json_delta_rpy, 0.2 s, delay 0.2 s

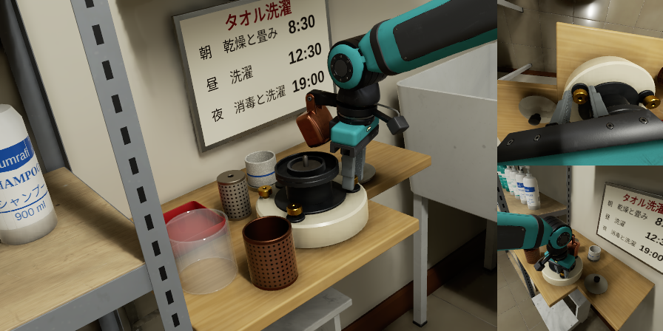R 654 -1 75, 13 4 -99, -27 96 0, 31. Camera 59 667 518, 74 -54 -40, -64 -75 -16

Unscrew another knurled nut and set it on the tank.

{"arm": {"position": {"x": 1.1, "y": -1.9, "z": -0.4}, "rotation": {"roll": 0.1, "pitch": 0.0, "yaw": 19.5}, "grip": 0.15}}
